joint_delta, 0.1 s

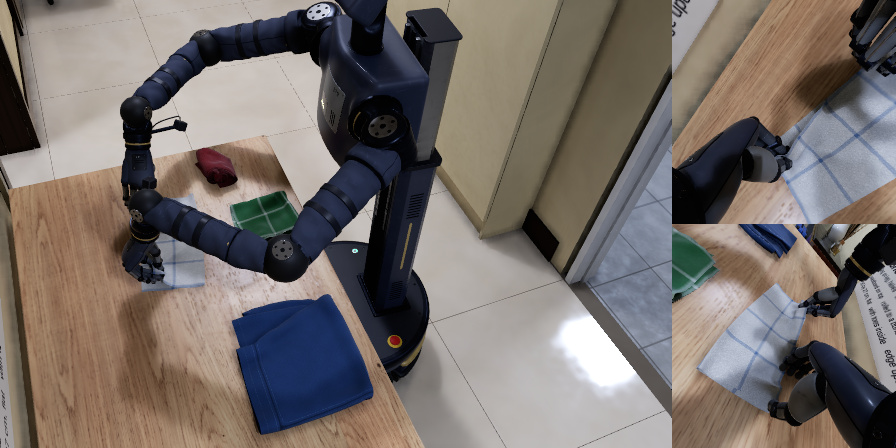R joints 69 28 -75 82 84 -63 -37, 577 -46 848, 9 -11 -99, 12 99 -10, 46, tips 16 16 124, 21 77 125, 4 77 125, -12 78 121, -28 80 109. L joints 68 33 -72 80 65 -83 33, 582 174 838, -43 8 -90, -88 17 44, 0, tips 14 -44 124, 23 -51 126, 3 -48 126, -12 -47 122, -28 -49 109. Torso joints 654. Base. Camera 552 1165 2046, -25 -62 -74, -95 31 6

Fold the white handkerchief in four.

R500500500500500500500501t500500501i500500500m500499500r500500500l500500500 L501498500497500499498500t502492494i498504497m501495498r499491500l499491501 B500500500
